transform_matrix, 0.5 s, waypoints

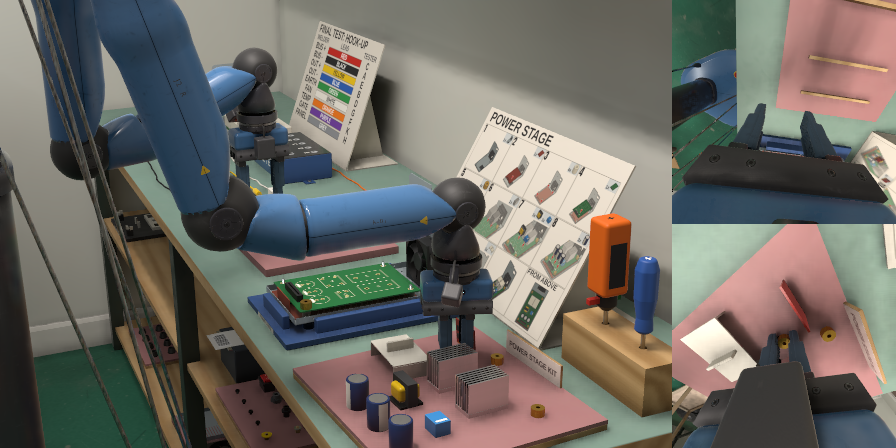R 490 -255 30, 0 1 -100, 94 -35 0, 17. L 368 252 137, 0 0 -100, 100 0 0, 50. Base. Camera -138 -1462 704, 33 88 -33, 93 -36 -3
right matrix: 0.345 0.938 0.002 0.490 0.938 -0.346 0.008 -0.255 0.008 0.000 -1.000 0.030; gripper: 0.017
left matrix: -0.001 1.000 -0.001 0.368 1.000 0.001 0.001 0.252 0.001 -0.001 -1.000 0.137; gripper: 0.050
base: 0.000 0.000 0.000

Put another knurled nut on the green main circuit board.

right matrix: 0.333 0.943 -0.001 0.491 0.943 -0.333 0.005 -0.249 0.004 -0.003 -1.000 0.122; gripper: 0.009
